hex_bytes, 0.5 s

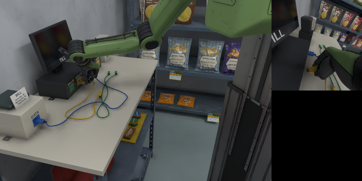R -230 492 973, -22 97 10, 51 2 86, 4, tips 8 35 123, 24 55 127, 5 53 124, -10 43 56. Base. Camera 539, 0 49 87, 100 0 0

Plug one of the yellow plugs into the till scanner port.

68789F80278781E86FFF27DC78D87081184682E80283B832800800800800800800
